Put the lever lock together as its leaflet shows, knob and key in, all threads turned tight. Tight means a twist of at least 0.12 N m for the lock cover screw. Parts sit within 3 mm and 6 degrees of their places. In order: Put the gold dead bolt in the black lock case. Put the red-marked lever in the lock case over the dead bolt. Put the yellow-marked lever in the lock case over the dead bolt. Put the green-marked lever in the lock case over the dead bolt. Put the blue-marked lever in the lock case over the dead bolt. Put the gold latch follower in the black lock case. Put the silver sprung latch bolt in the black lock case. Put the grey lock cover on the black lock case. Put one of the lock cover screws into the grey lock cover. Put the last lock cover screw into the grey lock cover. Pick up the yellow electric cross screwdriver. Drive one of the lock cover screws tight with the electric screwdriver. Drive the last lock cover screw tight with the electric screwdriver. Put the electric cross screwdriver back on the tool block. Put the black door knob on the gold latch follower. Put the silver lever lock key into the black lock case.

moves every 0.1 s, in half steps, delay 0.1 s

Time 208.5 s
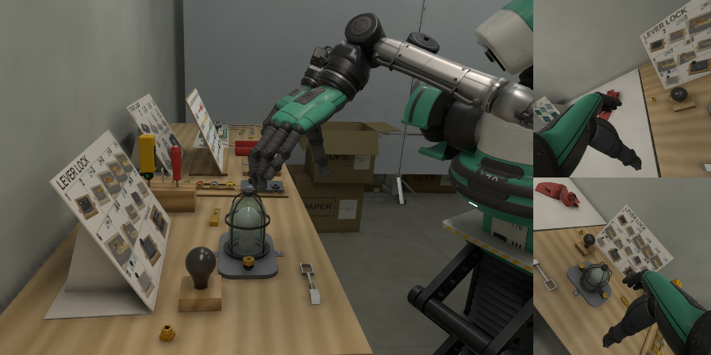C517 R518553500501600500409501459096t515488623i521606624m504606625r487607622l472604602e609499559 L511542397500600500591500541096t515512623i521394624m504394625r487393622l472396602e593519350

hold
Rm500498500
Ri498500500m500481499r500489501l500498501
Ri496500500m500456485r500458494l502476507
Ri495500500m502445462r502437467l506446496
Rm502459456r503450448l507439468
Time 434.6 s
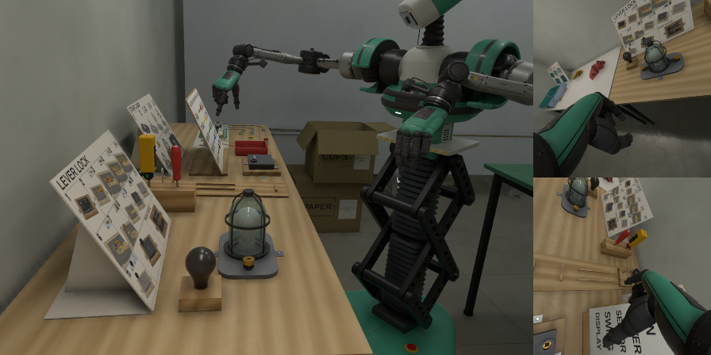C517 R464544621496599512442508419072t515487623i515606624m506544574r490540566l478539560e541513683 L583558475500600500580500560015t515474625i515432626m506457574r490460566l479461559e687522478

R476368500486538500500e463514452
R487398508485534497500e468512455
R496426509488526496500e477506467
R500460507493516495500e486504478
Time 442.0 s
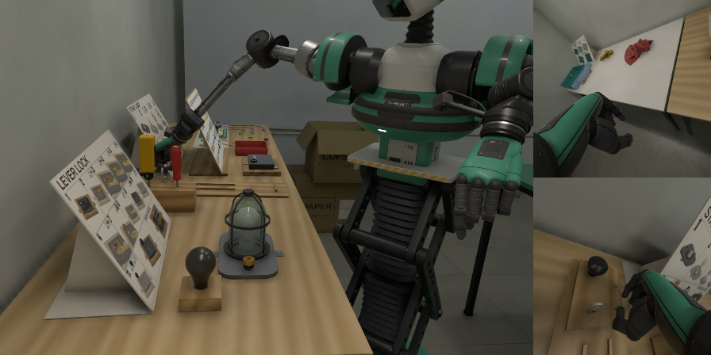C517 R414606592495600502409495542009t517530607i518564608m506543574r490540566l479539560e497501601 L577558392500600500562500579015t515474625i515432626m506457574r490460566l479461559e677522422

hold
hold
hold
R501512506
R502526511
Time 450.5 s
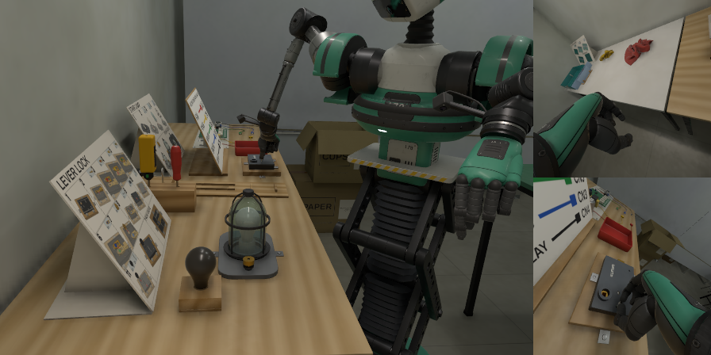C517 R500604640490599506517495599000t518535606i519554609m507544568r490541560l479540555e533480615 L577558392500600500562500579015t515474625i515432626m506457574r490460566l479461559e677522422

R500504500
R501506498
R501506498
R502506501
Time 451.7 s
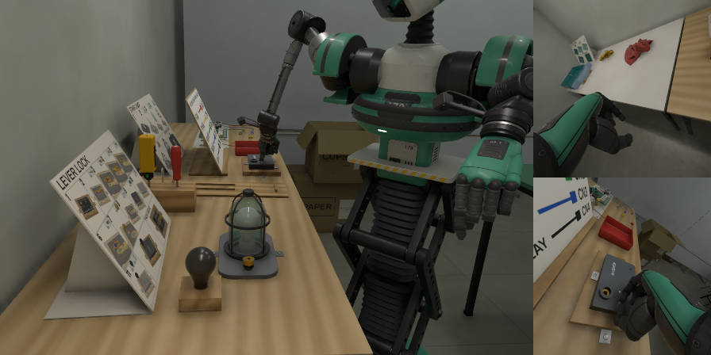C517 R500605640490599506517495598000t517535606i519554608m507544568r490541561l479540555e532482615 L577558392500600500562500579015t515474625i515432626m506457574r490460566l479461559e677522422

hold
R502496501
R505498503r500500499
Rt500503499
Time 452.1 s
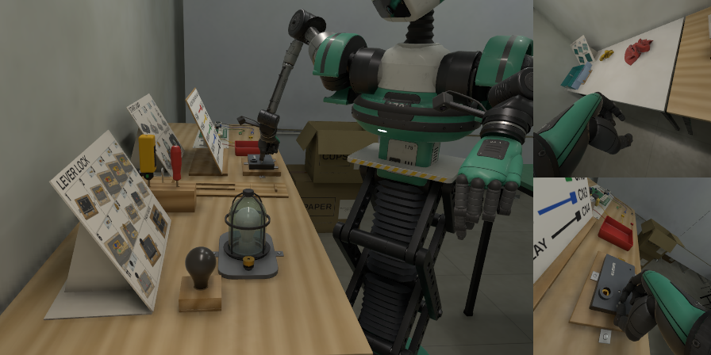C517 R500605640490599506517495598000t517535606i519554608m507544568r490541561l479540555e532481615 L577558392500600500562500579015t515474625i515432626m506457574r490460566l479461559e677522422

R500500503i500497498
Rm500500499l500500499
hold
hold
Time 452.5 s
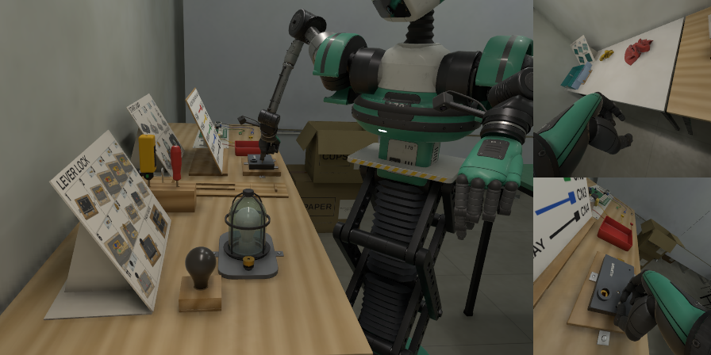C517 R500605641490599506517495598000t517535606i519554608m507544567r490541560l479540554e532481615 L577558392500600500562500579015t515474625i515432626m506457574r490460566l479461559e677522422

R501502498
hold
R500504500
R500504500
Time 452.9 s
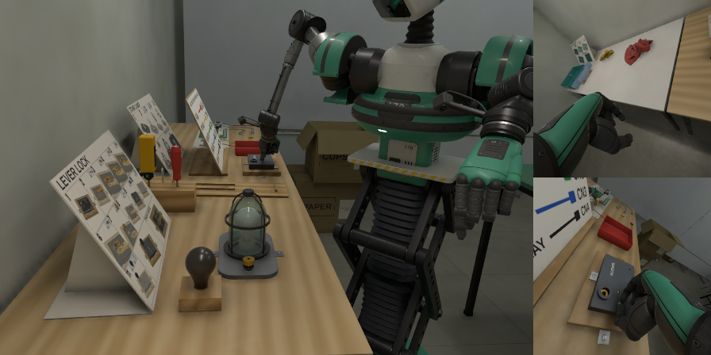C517 R501605641490599506517495599000t517535606i519554608m507544567r490541560l479540554e532482615 L577558392500600500562500579015t515474625i515432626m506457574r490460566l479461559e677522422

R498506499
R500506500
R500506500
R500506500
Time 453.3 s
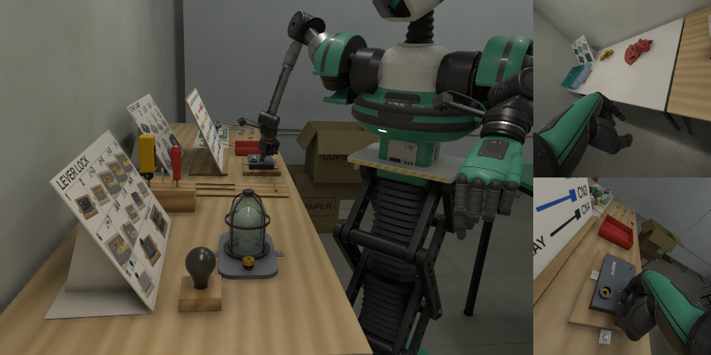C517 R500607641491599506517495599000t517535606i519554608m507544567r490541560l479540554e532483616 L577558392500600500562500579015t515474625i515432626m506457574r490460566l479461559e677522422

R500506500
hold
hold
Rm500500499r500501499l500501499
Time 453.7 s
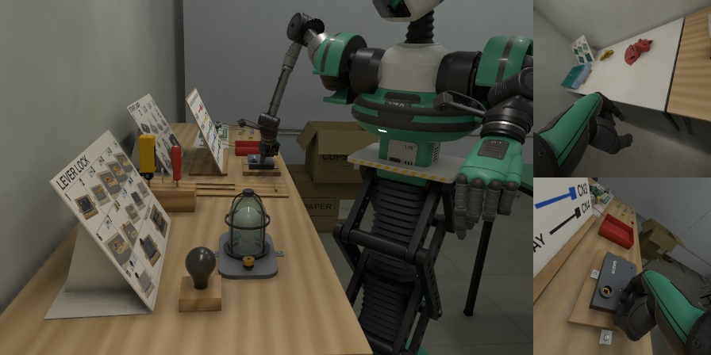C517 R500608640490599506517495598000t517535606i519554608m507544566r490542559l478541553e531484616 L577558392500600500562500579015t515474625i515432626m506457574r490460566l479461559e677522422

Rt500504498
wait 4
Rt500502499i500498499
Rt500501500i500499500
Rt500499500i500501500
Rt500498500i500502500
Rt500497500i500503500
Rt500495500i499508500m500500502r500500502l500500502
Rt500497500m500499505l500500503
Rt500499500m499500506l500498505
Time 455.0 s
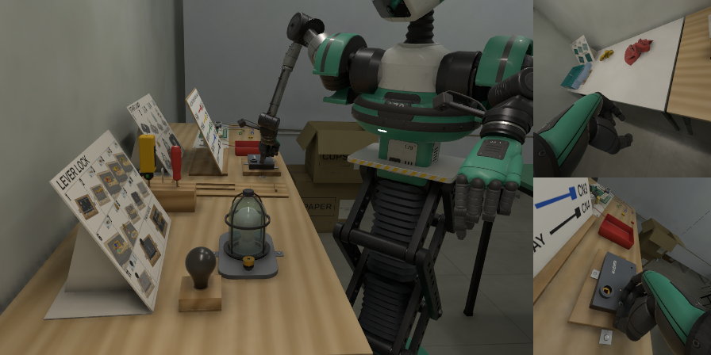C517 R500608640490599506517495598007t517530606i518561608m507544568r490542560l478541555e531484616 L577558392500600500562500579015t515474625i515432626m506457574r490460566l479461559e677522422

Rm499500505r499500502
Rm500500503l501499503
R498484496m500500502r500500502
R493460493r500500502
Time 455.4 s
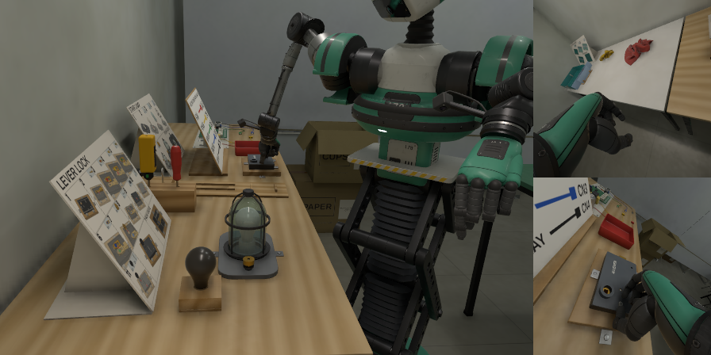C517 R500607640490599506516495599007t517531606i518563608m506544573r490542562l479539559e532483616 L577558392500600500562500579015t515474625i515432626m506457574r490460566l479461559e677522422

R480446476501494498500m500500501
R461448455502484494500
R445456436504478491500r500499501
R435460426504476488500
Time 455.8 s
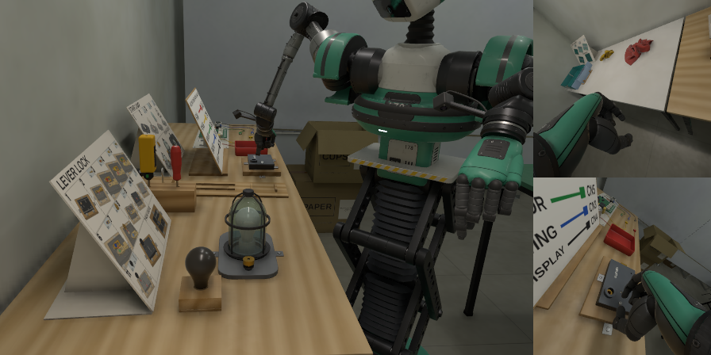C517 R493596632493600508507493600007t517531606i518563608m506543574r490542564l479539559e532475612 L578558392500600500562500579015t515474625i515432626m506457574r490460566l479461559e677522422

R431462421504474488500r500499501
R429464420503474490500r500499501
R428464422503474490500
R430464423503474490500r500499501
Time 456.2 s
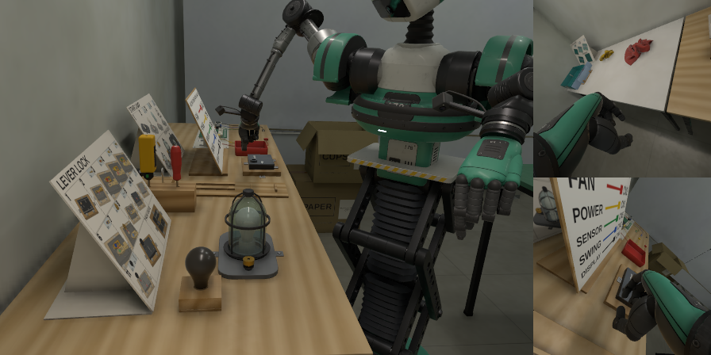C517 R479588615501600510487490599007t517531606i518563608m506543574r490541565l479539559e525474609 L577558392500600500562500579015t515474625i515432626m506457574r490460566l479461559e677522422

R422468430504474491500e466516496
R409478445505472489500e456528496
R400488461504472488500
R395496474504472488500
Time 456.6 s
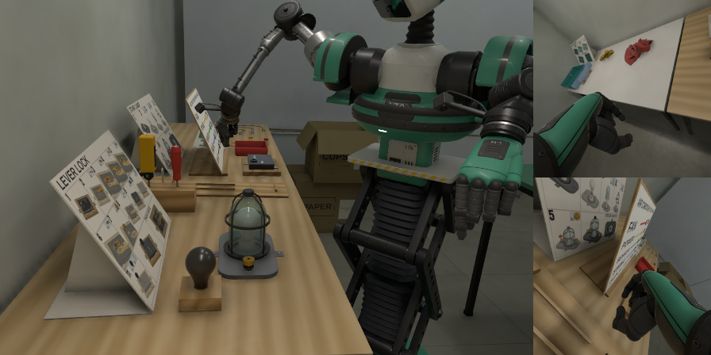C517 R463583604506599514470489595007t517531606i518563608m506543574r490540566l479539559e519477608 L577558391500600500562500579015t515474625i515432626m506457574r490460566l479461559e677522422

R391498481505472489500
R390500485505470489500
R392500486505470489500
R392500486505472489500
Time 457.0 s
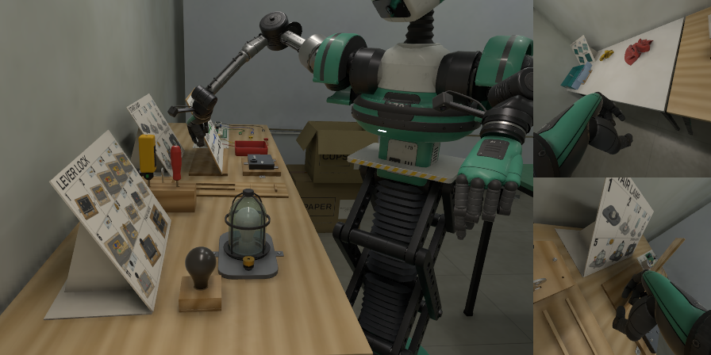C517 R441582599512597519449490586007t517531606i518563608m506543574r490540566l479539559e507486605 L577558392500600500562500579015t515474625i515432626m506457574r490460566l479461559e677522422

R390500485504472491500
R390500485504472491500
R396502487505470489500
R405508489505468489500
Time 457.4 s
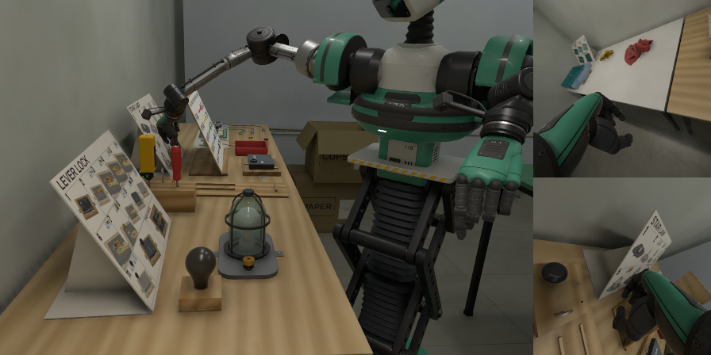C517 R415582596518595525430494571007t517531606i518563608m506543574r490540566l479539559e495501598 L577558392500600500562500579015t515474625i515432626m506457574r490460566l479461559e677522422

R424530490505474493500
R444564492504486498500
R466584496
R486586500
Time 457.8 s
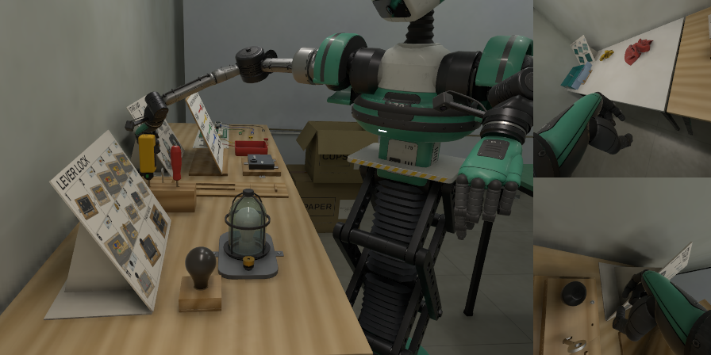C517 R403594594519594529422497563007t517531606i518563608m506543574r490540566l479539559e488516589 L577558392500600500562500579015t515474625i515432626m506457574r490460566l479461559e677522422

R496572502
R500556503
R502534501
R502514501
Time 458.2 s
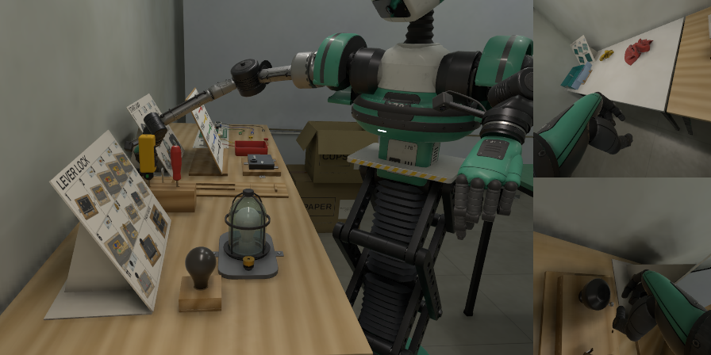C517 R402606594518594529422496563007t517531606i518563608m506543574r490540566l479539559e486523585 L577558392500600500562500579015t515474625i515432626m506457574r490460566l479461559e677522422

R500504500
hold
hold
R498512499t500499500i500501500
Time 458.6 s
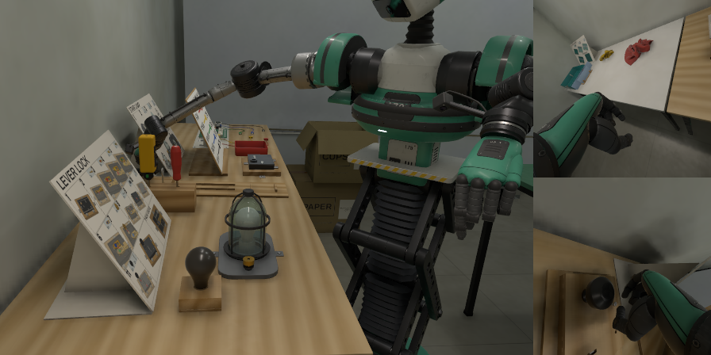C517 R402607594518594530422495563007t517531606i518563608m506543574r490540566l479539559e486523585 L577558392500600500562500579015t515474625i515432626m506457574r490460566l479461559e677522422

R498526499
R498522499
hold
R500498500
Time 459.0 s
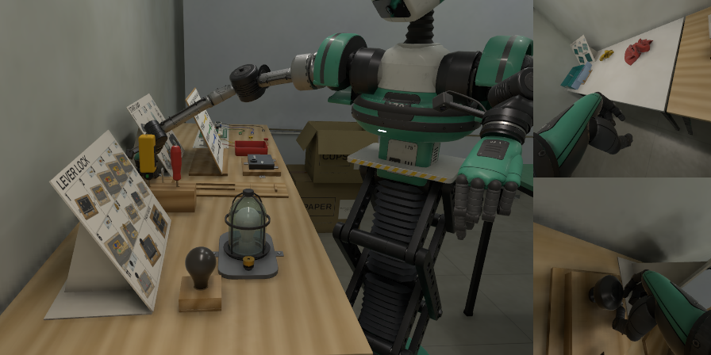C517 R402611594518594530422495563009t517530606i518564608m506543574r490540566l479539559e486526583 L577558392500600500562500579015t515474625i515432626m506457574r490460566l479461559e677522422

hold
hold
R502498501
hold
hold
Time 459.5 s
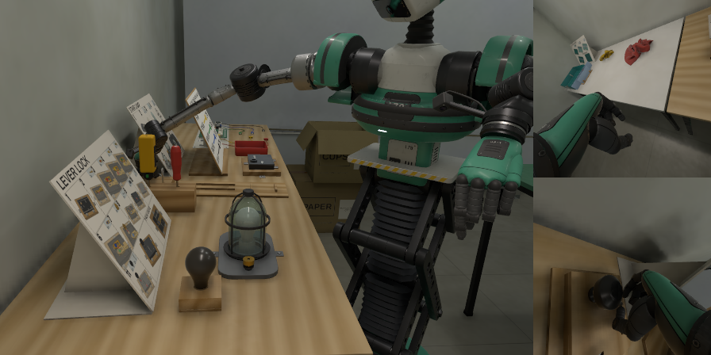C517 R402610594518594530422495563009t517530606i518564608m506543574r490540566l479539559e486526584 L577558392500600500562500579015t515474625i515432626m506457574r490460566l479461559e677522422

R502500501
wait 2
Rt500502500i500497500
Rt500505500i500495500
Ri500495500
Ri501495500
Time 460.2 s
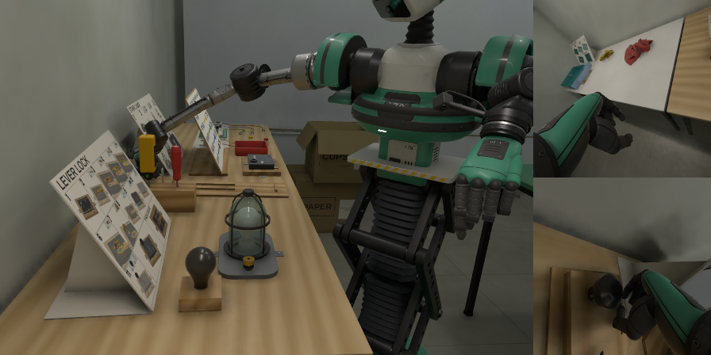C517 R402610594518594530422495563004t517533606i518560608m506543574r490540566l479539559e486526584 L577558392500600500562500579015t515474625i515432626m506457574r490460566l479461559e677522422

Ri501495500
Rt500501500i500495500
Rt500502500i500495499
Rt500503500i500496499
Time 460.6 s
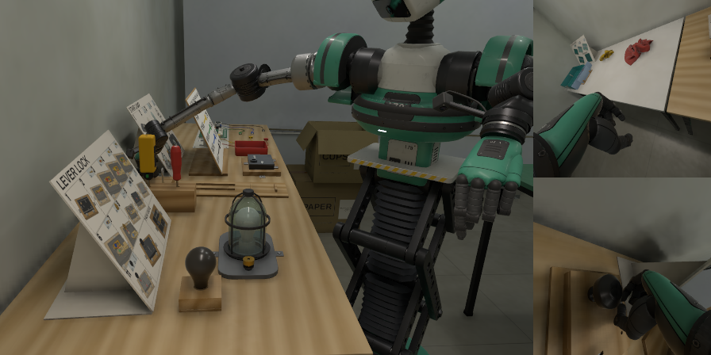C517 R402610594518594530422495563000t517535606i519555608m506543574r490540566l479539559e486526584 L577558392500600500562500579015t515474625i515432626m506457574r490460566l479461559e677522422

Rt500500499i500498499
Rt501502498i501496498m500500498r500501498l500500499
R499494502t501503497i501496497m500500497r500500497l500500497
R499468502t501505498i501495498m500500497r500500497
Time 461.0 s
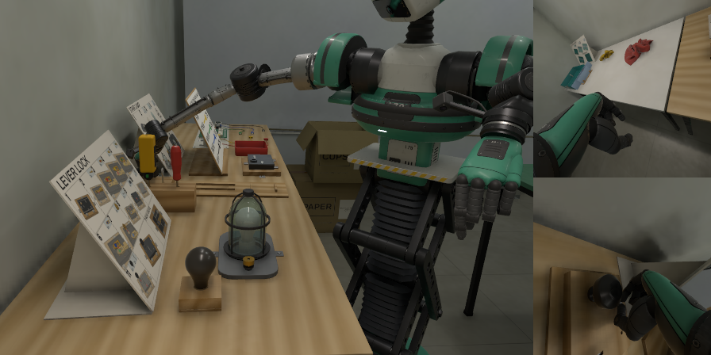C517 R402610594518594530422495562000t518535606i519554608m506543572r490540564l479539558e486525584 L577558392500600500562500579015t515474625i515432626m506457574r490460566l479461559e677522422

R500438500m500500497r500500497l501500497
R502412501m500500497r500500497
R506398502m500500497r500500497l501501498
R528402505498500499500m500500497r500500497l500500498
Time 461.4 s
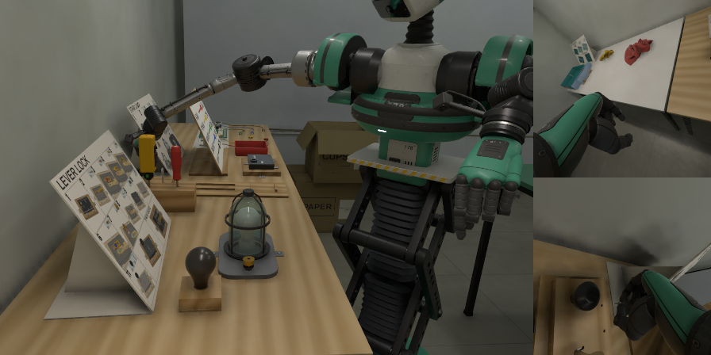C517 R402596594517594530422495562000t518535607i519554609m507544569r490540561l479540555e487518588 L577558392500600500562500579015t515474625i515432626m506457574r490460566l479461559e677522422

R556420508496502495500
R583454515495502494500m500500497r500501498l500501498e545418547
R602482519493504493500
R612498519493504490500
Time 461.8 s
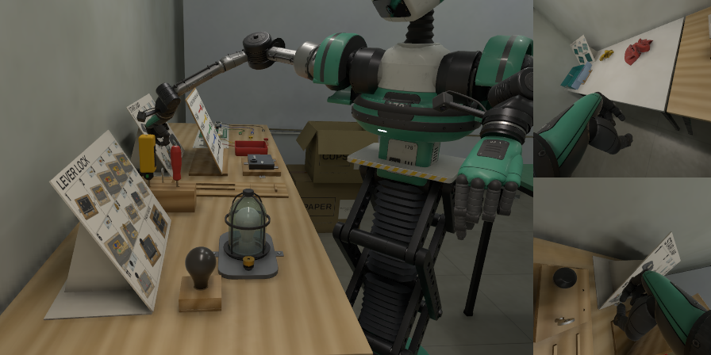C517 R418582597520594527423499563000t518535607i519554609m507544565r490541558l479541552e497497600 L577558391500600500562500579015t515474625i515432626m506457574r490460566l479461559e677522422

R614502520493504490500m500501499r500502499
R612502519493504490500
R612500519493504490500
R612500519494504491500
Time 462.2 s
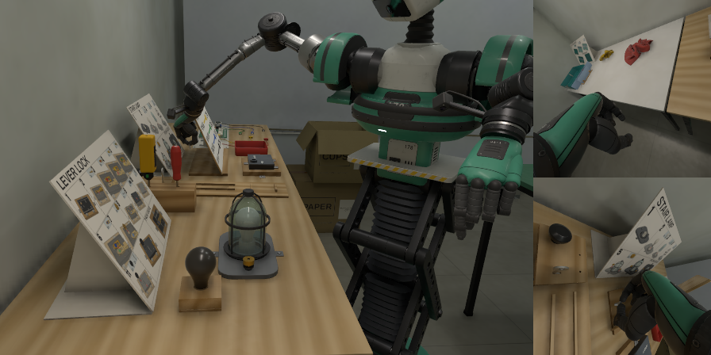C517 R442582601526594522424506565000t518535607i519554609m507545564r490542557l479541552e509483605 L577558392500600500562500579015t515474625i515432626m506457574r490460566l479461559e677522422

R612502519494504491500
R612502519493504490500
R612500519493504490500
R612500519493504493500
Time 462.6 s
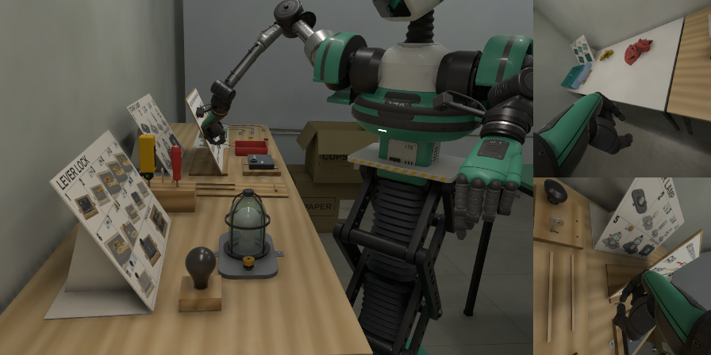C517 R463582604531593518426512566000t518535607i519554609m507545564r490543557l479541552e519475607 L577558392500600500562500579015t515474625i515432626m506457574r490460566l479461559e677522422

R606502520493504493500e568468502
R582504527e553478501
R554506531e531482495
R539508535e484454457
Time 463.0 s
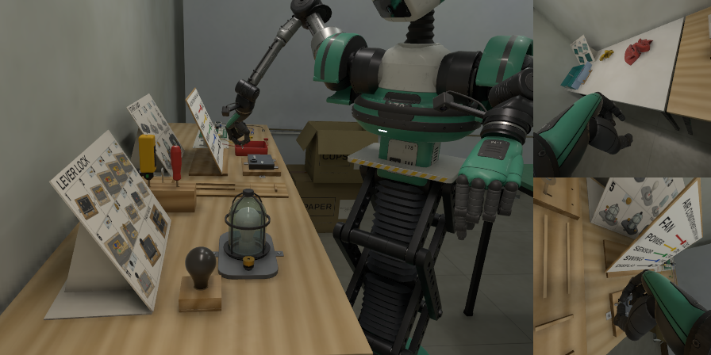C517 R483583609535593514428517567000t518535607i519554609m507545564r490543557l479541552e533468607 L578558392500600500562500579015t515474625i515432626m506457574r490460566l479461559e677522422

R536510538e439436417
R538514557503498502500e442458434
R535520582507496505500e486498492
R534524600509496509500e515522530
